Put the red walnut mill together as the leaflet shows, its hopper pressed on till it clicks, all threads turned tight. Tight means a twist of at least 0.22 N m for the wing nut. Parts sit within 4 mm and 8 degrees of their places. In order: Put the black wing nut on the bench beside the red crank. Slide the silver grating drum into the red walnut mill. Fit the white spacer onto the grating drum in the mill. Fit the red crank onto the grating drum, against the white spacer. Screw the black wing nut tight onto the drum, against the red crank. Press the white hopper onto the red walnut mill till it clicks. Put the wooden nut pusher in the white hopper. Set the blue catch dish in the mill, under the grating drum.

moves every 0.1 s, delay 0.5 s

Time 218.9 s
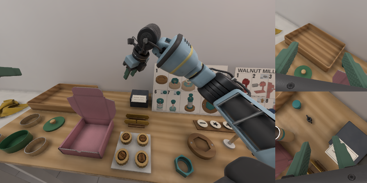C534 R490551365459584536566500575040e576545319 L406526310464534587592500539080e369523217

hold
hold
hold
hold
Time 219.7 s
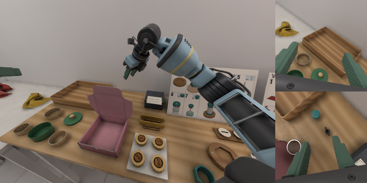C534 R490551365459584536566500575040e573545321 L406526310463534587592500539080e367523215

R499548510500491500500
R498547510500492500500
R496546510500492500500
R494543509500493500500
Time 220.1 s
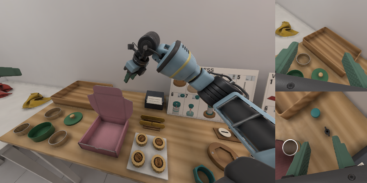C534 R490559367458584534563500578040e574549320 L406526310463534587592500539080e368523215

R495534507500495500500
R496523505500496500500
R498511503
R499504501
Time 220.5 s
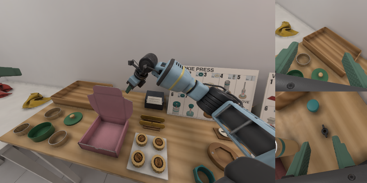C534 R489579371454584528552500585040e576559320 L406526310463534587592500539080e368523215

hold
hold
R496507502
R492515504
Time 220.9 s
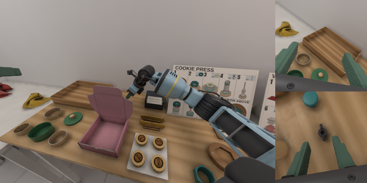C534 R487592374452584525545500589040e574566319 L406526310463534587592500539080e368523215

R489521505
R488521507500501501500
R488521506
R490519506
R491515504
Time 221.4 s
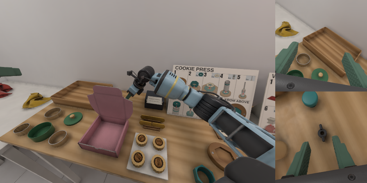C534 R486593375452584525545500589040e574567319 L406526310463534587592500539080e368523215

R493512503
R496507502
R499503501
hold
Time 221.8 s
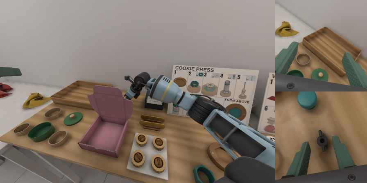C534 R481602377452584525546500589040e569570318 L406526310463534587592500539080e368523215

hold
R500500500500500500460
hold
hold
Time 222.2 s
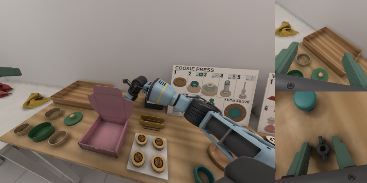C534 R478608379452584525546500589040e565572318 L406526310463534587592500539080e368523215

hold
hold
hold
R500496500
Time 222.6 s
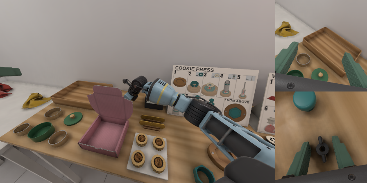C534 R478608379452584525546500589032e565572318 L406526310463534587592500539080e368523215

R500488500
R502477499
R506468495500500501500
R510459491499500503500
R514452486498500504500
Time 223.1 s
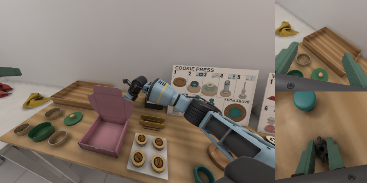C534 R478608379452584525546500589021e565572318 L406526310463534587592500539080e368523215

R516448481499501504500
R516448477499502504500
R515449474499503504500
R515451471499504503500
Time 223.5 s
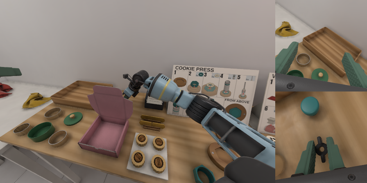C534 R480597377451583525546501589021e567568319 L406526310463534587592500539080e368523215

R514453468500507502500
R513455466500509502500
R513458463501511501500
R513460461502513500500
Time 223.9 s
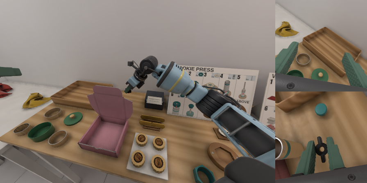C534 R487574369446580525548505588021e576562319 L406526310463534587592500539080e368523215

R513462459503516500500
R514465458504518500500
R513470463505518499500e498466498
R511478471504515499500e498465497
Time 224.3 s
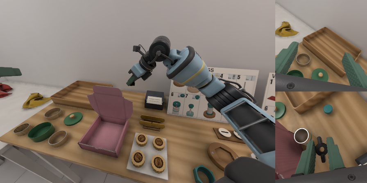C534 R493552352447578533559506580021e584552318 L406526310463534587592500539080e368523215

R507487482502510500500e500473495
R503496493501505500500e501489498
hold
hold
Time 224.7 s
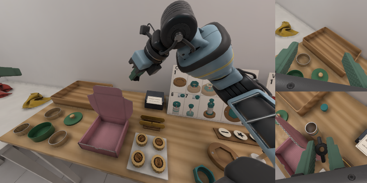C534 R498539337455576548575502566021e585544318 L406526310463534587592500539080e368523215

hold
hold
hold
B499499499
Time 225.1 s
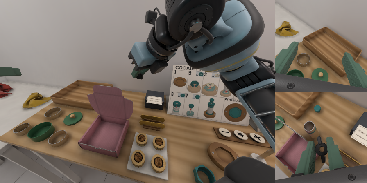C534 R501534330462574556583500556021e585533317 L406526310463534587592500539080e368523215

B497496499
B495494498
B493491497
B491489496
B489486495
B486484494
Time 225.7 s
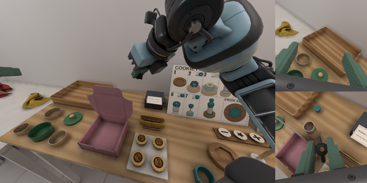C534 R501534330463574556583500556021e585533317 L406526310463534587592500539080e368523214

B484482493
B483480492
B482478491
B480476491
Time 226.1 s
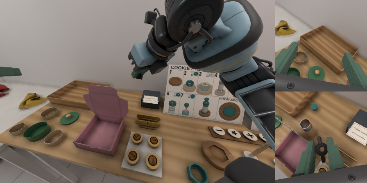C534 R501534330463574556583500556021e584533317 L406526310463534587592500539080e367523215

B478473491
B476471490
B474470488
B473469488
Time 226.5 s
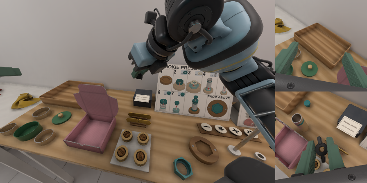C534 R501534330462574556583500556021e585533317 L406526310463534587592500539080e368523215

B472467488
B471466487
B470464486
B469463486
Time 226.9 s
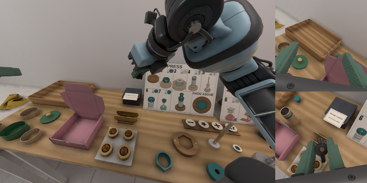C534 R501534330462574556583500556021e582533318 L406526310463534587592500539080e366523215

B468462486
B468462486
B467461486
B466460485
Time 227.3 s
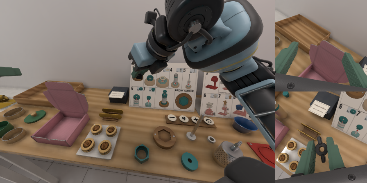C534 R501534330462574556583500556021e585533317 L406526310463534587592500539080e368523215

B466460485
B466460485
B466460485
B466460485
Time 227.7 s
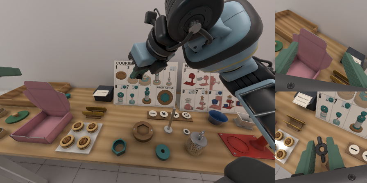C534 R501534330462574556583500556021e585533317 L406526310463534587592500539080e368523214

B467460485
B467461485
B467462485
B468462486
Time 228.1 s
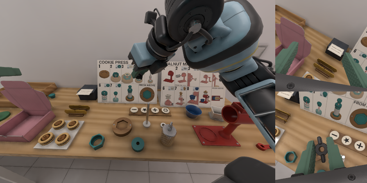C534 R501534330462574556583500556021e581533318 L406526310463534587592500539080e365523215

B469463486
B469464486
B470465487
B472466488
